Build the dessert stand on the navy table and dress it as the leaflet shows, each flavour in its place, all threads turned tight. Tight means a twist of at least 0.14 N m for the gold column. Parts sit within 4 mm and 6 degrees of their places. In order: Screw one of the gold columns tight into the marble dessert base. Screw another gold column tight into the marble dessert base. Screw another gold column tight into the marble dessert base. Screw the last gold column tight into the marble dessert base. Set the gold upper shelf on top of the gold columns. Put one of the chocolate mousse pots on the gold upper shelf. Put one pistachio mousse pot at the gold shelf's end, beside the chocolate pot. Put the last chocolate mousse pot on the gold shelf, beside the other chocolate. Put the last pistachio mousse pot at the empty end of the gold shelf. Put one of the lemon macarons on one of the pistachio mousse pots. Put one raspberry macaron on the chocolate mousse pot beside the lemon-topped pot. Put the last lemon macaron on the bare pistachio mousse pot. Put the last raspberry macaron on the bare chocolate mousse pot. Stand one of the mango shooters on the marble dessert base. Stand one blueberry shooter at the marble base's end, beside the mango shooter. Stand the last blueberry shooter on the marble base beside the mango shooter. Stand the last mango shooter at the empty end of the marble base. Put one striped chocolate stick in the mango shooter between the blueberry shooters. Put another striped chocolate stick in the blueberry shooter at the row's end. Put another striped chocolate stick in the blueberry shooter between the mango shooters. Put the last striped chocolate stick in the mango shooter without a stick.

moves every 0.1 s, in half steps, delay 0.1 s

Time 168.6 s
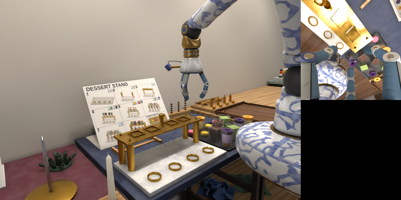C513 R542544453500600500559500580068t500458647i536521647m464521647e584449391

R598540549502534500500
R591554547502530500500
R582570540502524498500
R566586531500516498500
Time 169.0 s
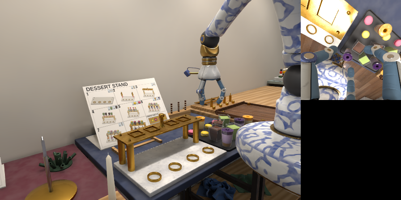C513 R561554463499600500576501565068t500458647i536521647m464521647e586448397

R548598525502510500500
R530594514502506500500
R516582507e446532544
R507548503502502500500e468522525
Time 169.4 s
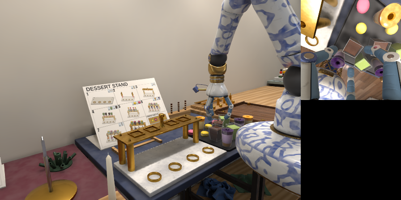C513 R570573467500600499580500560068t500458647i536521647m464521647e576452409

Re489508508
hold
hold
R500500500
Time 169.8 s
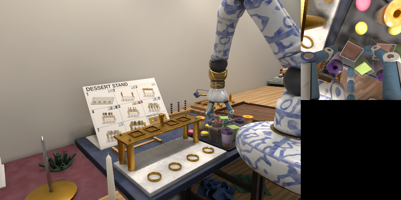C513 R570577467500600500581500559068t500458647i536521647m464521647e572455412

hold
R500508500
R498524500500498500500
R498534500
R498532500
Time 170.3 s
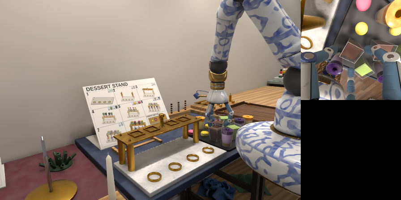C513 R570579467500600500580500560068t500458647i536521647m464521647e571456414

R500522500
R500510500
hold
hold
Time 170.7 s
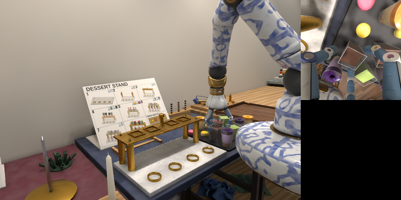C513 R570584467500600500580500560068t500458647i536521647m464521647e568458417

R498500498t500503500i497498500m503498500
R493500495t500508500i493496500m508496500
Rt500512500i490494500m510494500
R497498496500498500500t500503499i496497499m505497499
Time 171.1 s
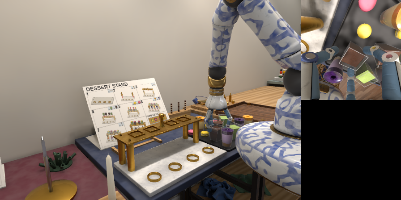C513 R569584467500600500580500560058t500463647i532519647m468518647e568458416

Rt500505498i492495497m508495497
R500500500t500505498i490495496m510495496
hold
hold
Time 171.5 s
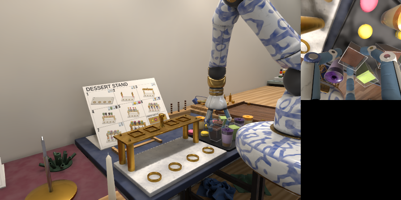C513 R569584466500600500580500561048t500470645i530514646m471514646e568458416

Rt500501500i491498498m509498498
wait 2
R498466500
R496432499
R486406493
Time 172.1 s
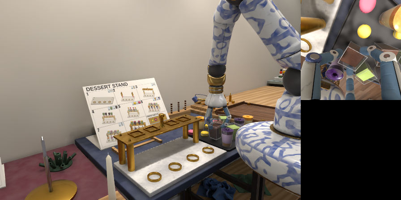C513 R568578466500600500580500560046t500472645i530514646m471514646e572455412

R475394487500498500500e560464433
R461392479
R452398473
R438408468
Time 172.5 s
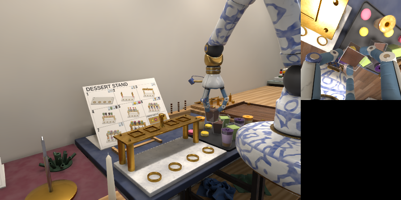C513 R563559463499600501579500561046t500472645i530514646m471514646e582449402

R427416462
R417428456
R413436453
R408444450
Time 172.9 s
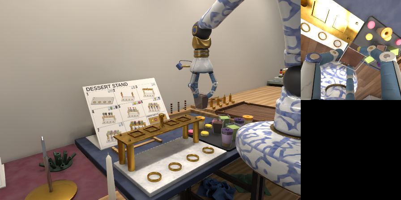C513 R547542455500600501579500561046t500472645i530514646m471513646e587448391

R406452448
R401460447498498500500
R399466447
R397476446e449534480
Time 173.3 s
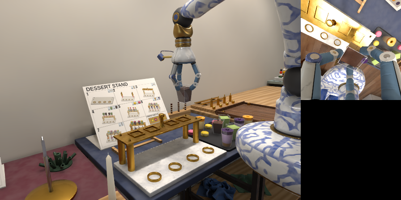C513 R528533444500600501579499562046t500472645i530514646m471513646e582452385

R397484446e445540481
R399504447
R408522452
R426546460498498502500
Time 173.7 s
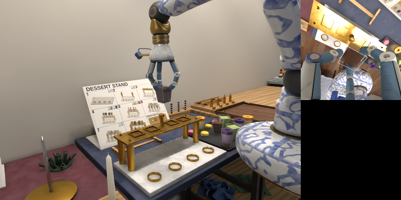C513 R507531433501600501579499562046t500472645i530514646m471513646e571460381

R443566469
R466576483
R484574493500500502500
R495548497
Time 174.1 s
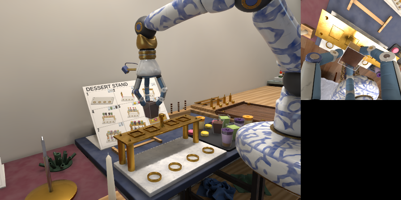C513 R497545428500600500578500562046t500472645i530514646m471513646e562468380

hold
hold
hold
R502506502498500502500
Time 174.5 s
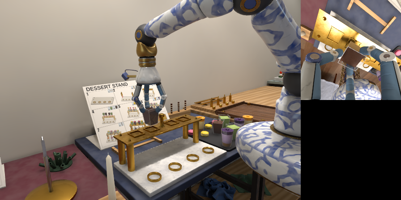C513 R497549427500600500578500562046t500472645i530514646m471513646e560470379

R503512504495500505500
R505514505495502507500e500498502
R505512505495502507500
R502514502497500505500
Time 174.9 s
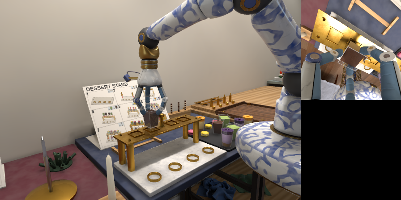C513 R497551428496600498579504562046t500472645i530514646m471513646e560469380

R500514502
R500512500
R500510500
hold
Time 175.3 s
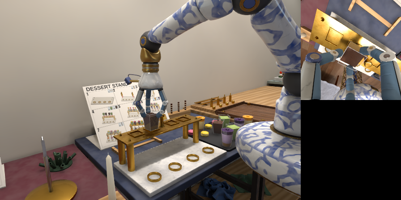C513 R497554428495600496578506562046t500472645i530514646m471513646e560469380

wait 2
Ri495499499m505499499
Ri499500500m501500500
Rt500499500i501501500m499501500
R500502500500498500500t500498500i501501500m499501500
Rt500497500i502501500m498502500
Rt500496500i502502500m498502500
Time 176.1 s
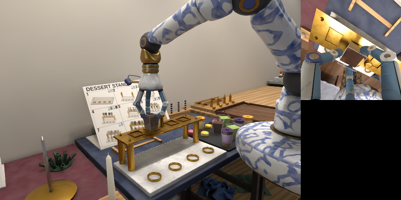C513 R497555428495600496578506562049t500470645i531514646m469514646e560469380

Rt500491501i506505500m494505500
Rt500491501i504505500m495505500
Rt500492501
Ri501503501m499503501
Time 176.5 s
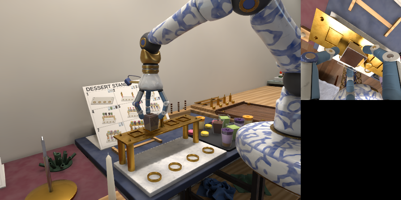C513 R497555428495600496578506562063t500461646i536519646m464518646e560469380

R502494500
R504472501
R511450504
R531440514500502500500
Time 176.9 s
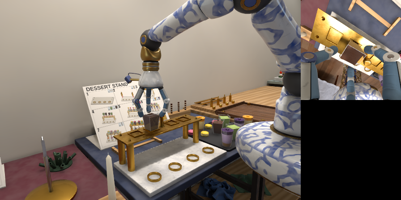C513 R498550428495600497578506562068t500459646i536521647m464521647e562467380

R554442524500504498500
R578454533500506498500e548460504
R594466540502508498500e554460503
R601478545502510498500e555462507
